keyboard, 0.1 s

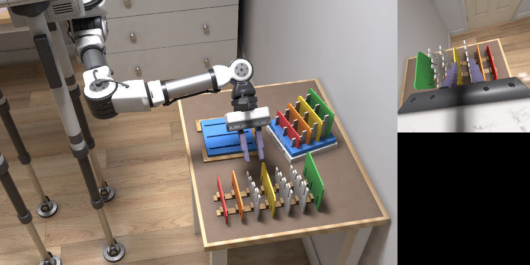R 113 931 812, 14 67 -73, -98 2 -18, 28. Base. Camera 1881, -2 72 70, 100 3 0

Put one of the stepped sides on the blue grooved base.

-
